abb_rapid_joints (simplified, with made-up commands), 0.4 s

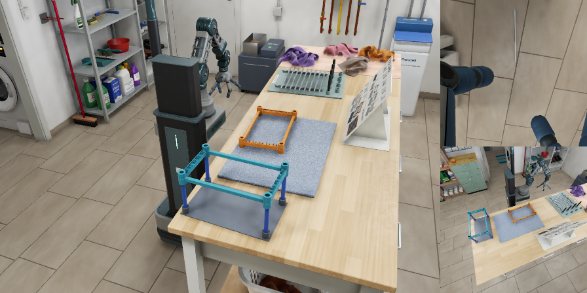R joints -34 37 26 123 0 31 -61, 521 78 709, 0 0 -100, 53 85 0, 68, tips 0 -43 158, 124 0 138, 0 44 157, -124 0 138. Torso joints 464. Base. Camera -1591 -917 1812, 75 37 -55, 42 -91 -4
MoveAbsJ [-34.5,37.4,25.6,123.3,-0.2,31.2,-61.0], v10, fine, tool0;
g_MoveTo 67.7;
Set_thumb [0.0,-43.2,157.6];
Set_index [123.7,0.0,138.4];
Set_middle [0.0,43.6,157.2];
Set_ring [-123.9,0.0,138.3];
Set_torso [464.3];
Set_base [0.0,0.0,0.0];

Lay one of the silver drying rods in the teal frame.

MoveAbsJ [-34.9,37.9,25.0,123.0,-0.2,32.0,-61.2], v150, fine, tool0;
g_MoveTo 67.6;
Set_thumb [0.0,-43.4,157.6];
Set_index [123.5,0.0,138.5];
Set_middle [0.0,43.9,157.2];
Set_ring [-123.9,0.0,138.1];
Set_torso [421.9];
